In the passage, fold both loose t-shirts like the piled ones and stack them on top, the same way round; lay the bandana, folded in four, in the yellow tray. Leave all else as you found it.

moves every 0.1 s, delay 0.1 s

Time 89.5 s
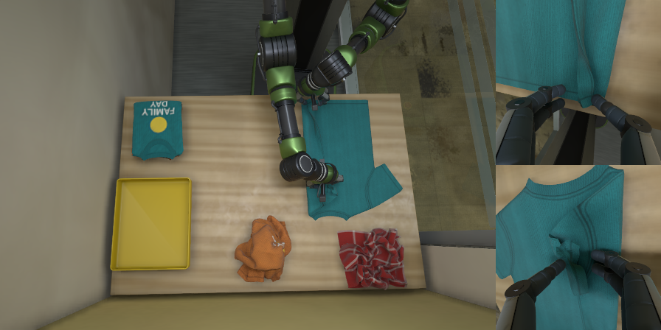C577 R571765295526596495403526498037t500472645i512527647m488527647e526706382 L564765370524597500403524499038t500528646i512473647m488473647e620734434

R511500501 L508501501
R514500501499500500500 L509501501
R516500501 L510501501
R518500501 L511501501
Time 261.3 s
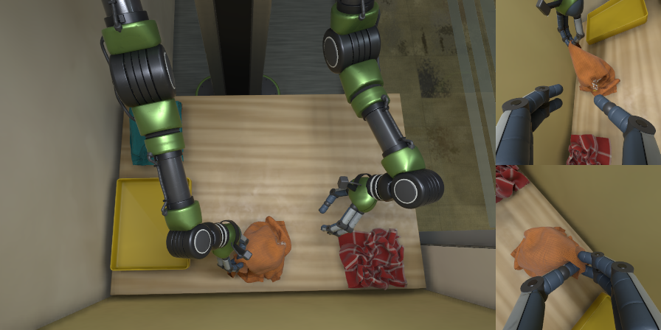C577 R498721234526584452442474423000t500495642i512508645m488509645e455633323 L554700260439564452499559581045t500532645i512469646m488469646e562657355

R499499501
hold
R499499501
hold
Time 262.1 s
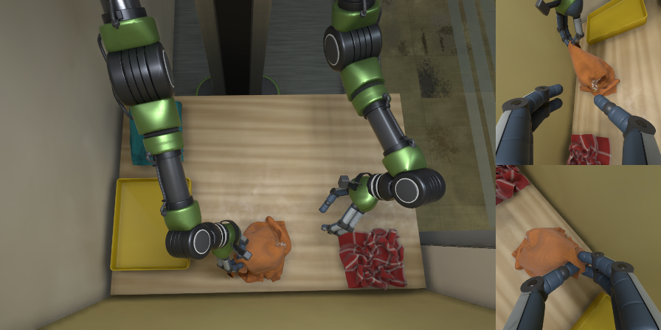C577 R498721234526584452442474423000t500495642i512508645m488509645e455631322 L554700261439564452499559581045t500532645i512469646m488469646e562656355

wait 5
R500495502499499501500 L501500504499500500500
R500489503497498503500 L502499509498500501500
R501481506494497504500 L503499515496501501500
R501474509491496506500 L504499520495501501500
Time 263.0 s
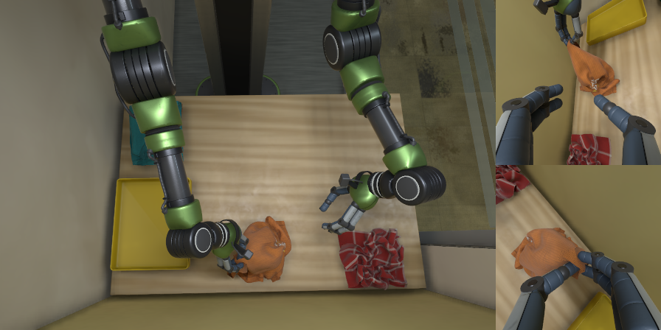C577 R498718234525583451444471422000t500495642i512508645m488509645e455634325 L555699262439563452498560580045t500532645i512469646m488469646e562657357

R501467511489495507500 L504500525494501501500
R500462512488494508500 L504500528493501501500t500501500i500499500m500499500
R500460513488493508500 L504500528492501502500
R501460513488493508500 L504500528492502502500
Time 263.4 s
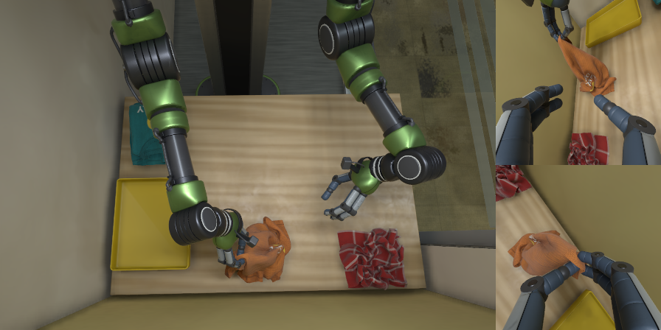C577 R498706237522578442452457424000t500495642i512508645m488509645e454646338 L557699271438558448499566575046t500532645i512469646m488469646e560660365

R501461513489494508500 L503500528492502502500
R501461514489494508500 L502500527492502501500
R501461515489494508500 L501500527492502502500
R501461515489494507500 L500500527492503502500
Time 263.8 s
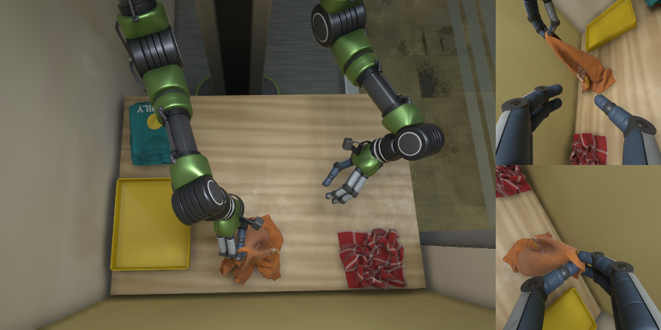C577 R499690242520570432465440428000t500495642i512508645m488509645e454653349 L558699281435550443499574567047t500533645i512469646m488468646e557664379

R501462516490494506500 L499500526492503502500
R500462516490495506500 L498500526492503501500t500501500i500499500m500499500
R501463517490495506500 L497500525492503502500
R501463518490495505500 L497500525491503502500
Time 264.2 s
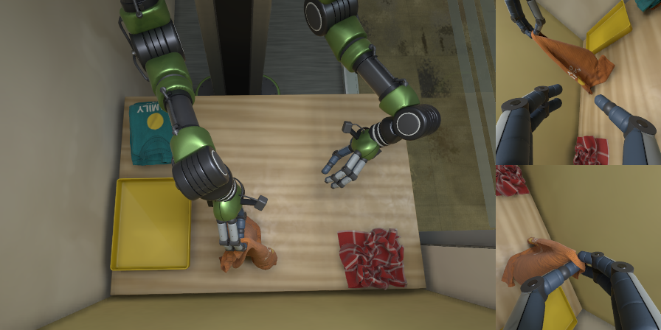C577 R499678247519564425473430433000t500495641i512508645m488509645e454656353 L557699289432544441500580560048t500533645i512468646m488468646e554666386

R501463520491495505500 L496500524491503502500
R501463521491496504500 L495499524491503502500
R501464521491496504500 L494499524491503502500
R500464520490496504500 L494500524491503502500
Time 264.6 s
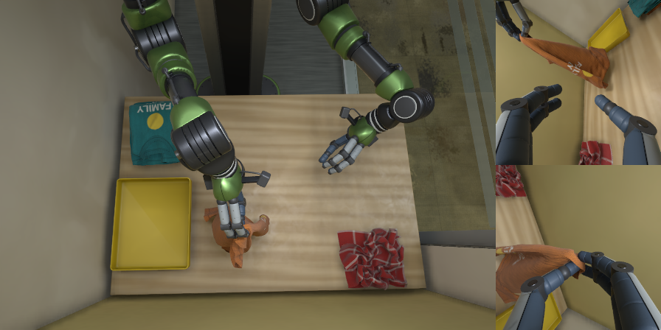C577 R500664254520556420481422441000t500495641i512508645m488509645e454658358 L556698298429536440500586551048t500533645i512468646m488468646e550666394

R500465521491495504500 L493501524492503502500
R500464522491495504500 L493501524492504502500
R500465522490495504500 L493500524491504502500
R500465523490495505500 L492501524491504502500
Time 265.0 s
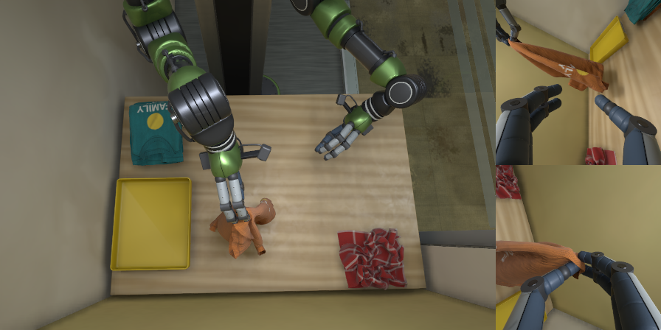C577 R500651261523548415489415449000t500495641i512508645m488509645e454659362 L553698306425528439499591542048t500533645i512468646m488468646e545666401

R499466523490495504500 L490501525491504501500
R499466524490495503500 L488501525491504501500
R499467525490494502500 L486501525491504501500
R499468525490494501500 L484501524490504501500
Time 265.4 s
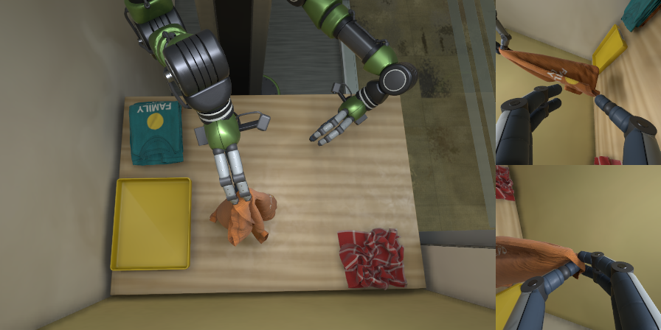C577 R500638269527538411496408460000t500495641i512508645m488509645e454661365 L550698315422520440500595531048t500533645i512468646m488468646e539665408

R499470523490494501500t500514493 L483501522491503501500
R499474521491494500500 L484502520492503501500
R499480517493495500500 L487501516493502501500
R499486512495497500500 L491501512495502500500
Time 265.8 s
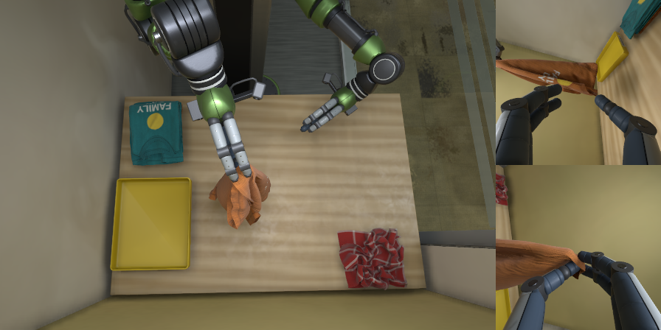C577 R500627277533528410499404471000t500495641i512508645m488509645e453662369 L544698322420512442500598521048t500533645i512468646m488468646e532663414

R499492507497498500500 L495501507
hold
hold
hold
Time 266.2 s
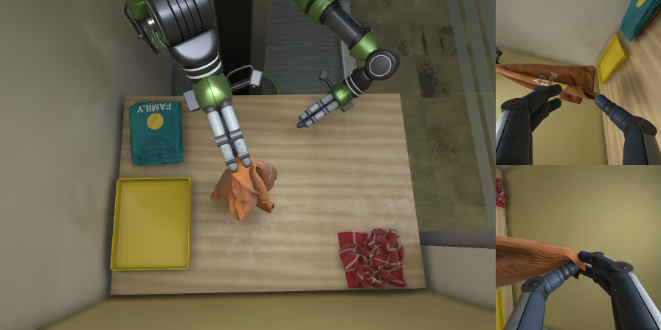C577 R499624279535524410500403474000t500495641i512508645m488509645e453662370 L542698324419510443500598518048t500533645i512468646m488468646e530662416

R500501501
hold
hold
hold
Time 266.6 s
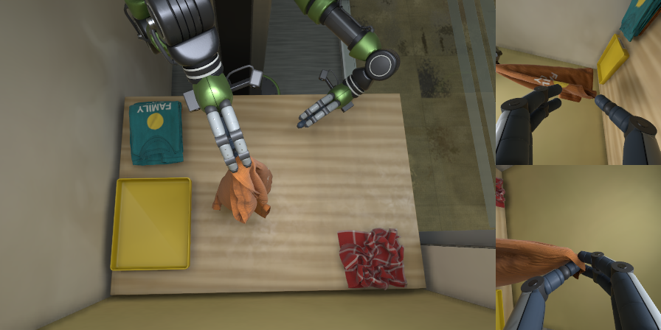C577 R499624279535524410500403474000t500495641i512508645m488509645e453662370 L542698324419510443500598518048t500533645i512468646m488468646e530662416

hold
hold
hold
hold
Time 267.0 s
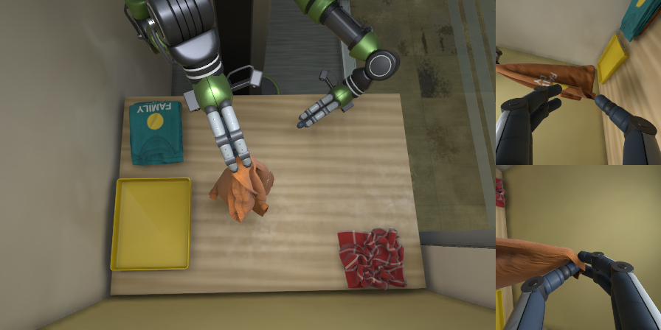C577 R500624279535524410500403474000t500495641i512508645m488509645e453662370 L542698324419510443500598518048t500533645i512468646m488468646e530662416

hold
hold
hold
hold
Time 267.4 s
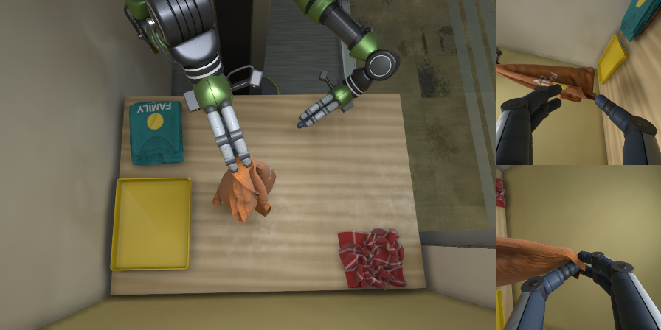C577 R500624279535524410500403474000t500495641i512508645m488509645e453662370 L542698324419510443500598518048t500533645i512468646m488468646e530662416

hold
hold
hold
hold
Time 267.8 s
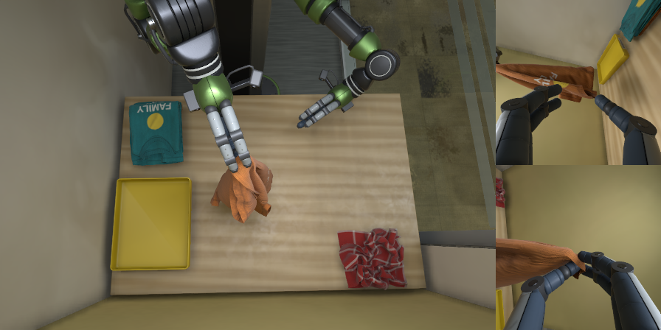C577 R500624279535524410500403474000t500495641i512508645m488509645e453662370 L542698324419510443500598518048t500533645i512468646m488468646e530662416

hold
hold
hold
hold
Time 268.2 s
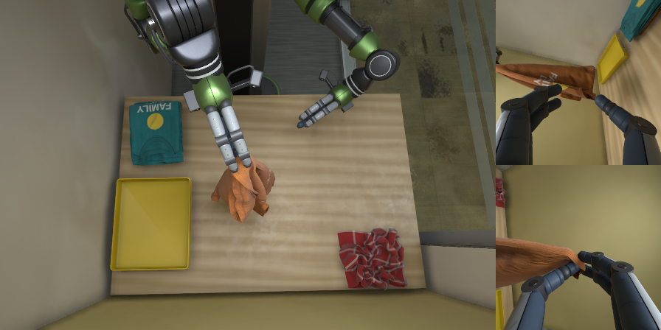C577 R500624279535524410500403474000t500495641i512508645m488509645e453662370 L542698324419510443500598518048t500533645i512468646m488468646e530662416

hold
hold
hold
hold
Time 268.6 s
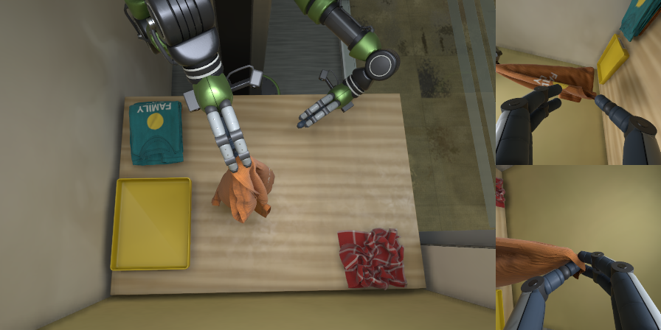C577 R500624279535524410500403474000t500495641i512508645m488509645e453662370 L542698324419510443500598518048t500533645i512468646m488468646e530662416

hold
hold
hold
hold
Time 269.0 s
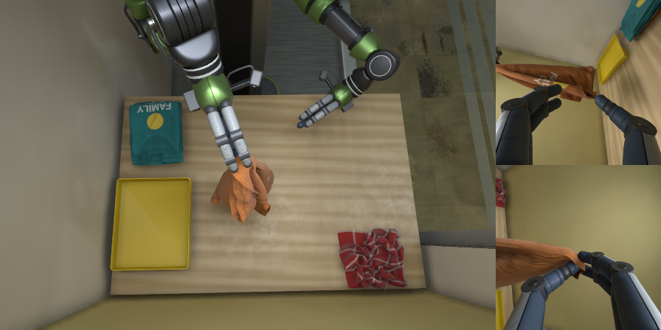C577 R500624279535524410500403474000t500495641i512508645m488509645e453662370 L542698324419510443500598518048t500533645i512468646m488468646e530662416

hold
hold
hold
hold
hold
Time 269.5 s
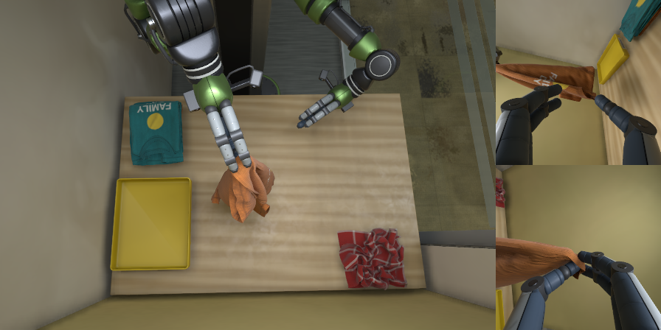C577 R500624279535524410500403474000t500495641i512508645m488509645e453662370 L542698324419510443500598518048t500533645i512468646m488468646e530662416

hold
hold
hold
hold
hold
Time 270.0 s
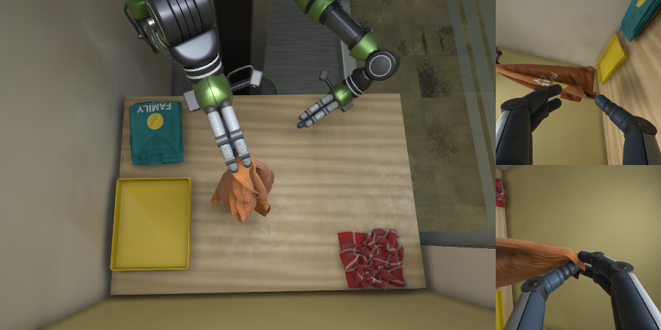C577 R500624279535524410500403474000t500495641i512508645m488509645e453662370 L542698324419510443500598518048t500533645i512468646m488468646e530662416

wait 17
R500502500500499500500 L499500499500499501500
R499503498500497500500 L498498498501499501500
R499505497500495500500 L497496496503498502500
R498506495500492499500 L497494494505498503500
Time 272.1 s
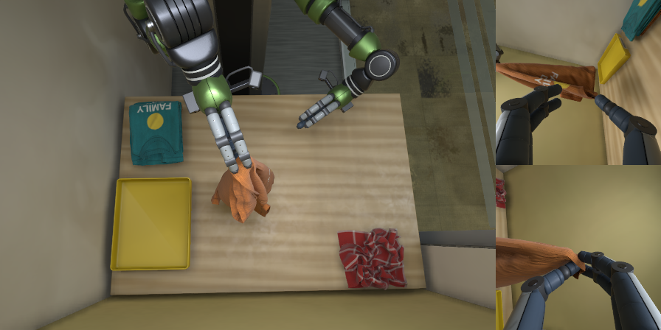C577 R500625279538525411501404474000t500495641i512508645m488509645e452662370 L542697324419510442499598519048t500533645i512468646m488468646e530662416

R498508494500490499500 L497493492506497504500
R497509493500489499500 L496491491506496504500
R498510493500489499500 L496491490506496505500
R498509493500489499500 L496490490507496505500t500499500i500501500m500501500
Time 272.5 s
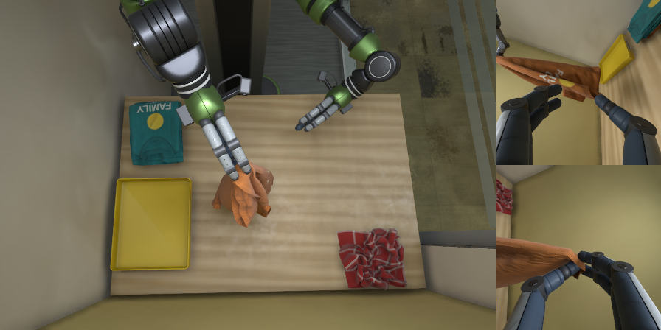C577 R499627276548524416503404474000t500495641i512508645m488509645e450662370 L541694321421511439493596525048t500533645i512468646m488468646e531662416

R498509494500489500500 L496491490507496505500
R498509494500489500500 L495491490507496505500
R498509494500489500500 L495491490507496506500
R498509494500489500500 L495491490506496506500t500499500
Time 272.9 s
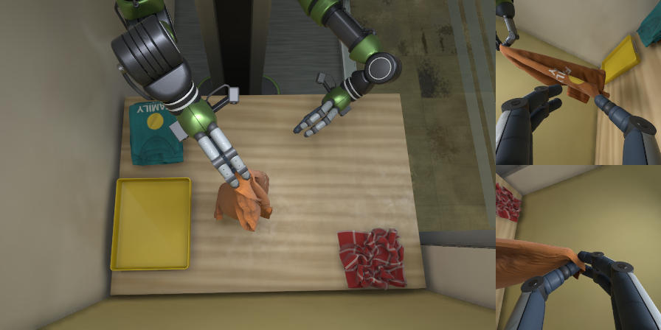C577 R499630274559524423506404474000t500495641i512508645m488509645e447662369 L539690317424511436486593533047t500533645i512468646m488468646e534663416

R498509494499489500500 L495491490506497507500
R498509494499489500500 L496491490506497507500
R499509495499489500500 L496491490507497507500i500501500m500501500
R498509496499490500500 L495491490507497507500
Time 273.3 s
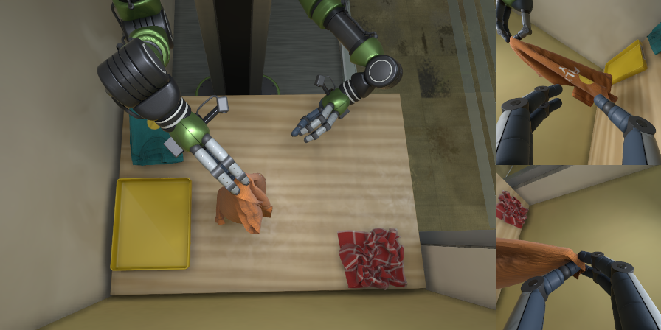C577 R499633272569524432510403476000t500495641i512508645m488509645e446662367 L538687313426510434477589540046t500532645i512469646m488468646e536663415

R498509496499490501500 L495491490507497507500
R498508496499490501500 L495491490506498508500
R499508496500490502500 L495492490506498508500m500501500
R499509497500490502500 L495492490506498509500
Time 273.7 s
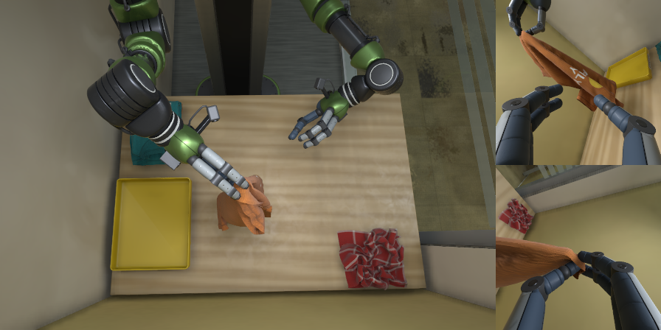C577 R498636270577524441513403479000t500495641i512508645m488509645e444661365 L536683309427509432467582546046t500532645i512469646m488469646e538664413

R499509497499490501500 L495492490507498509500t500496500i500503500m500503500
R498508497499490501500 L496491489507498509500t500499500i500500501m500500501
R498508497499490501500 L495491489507498509500i500501500m500500501
R498508497500490501500 L495492490506498509500m500500499
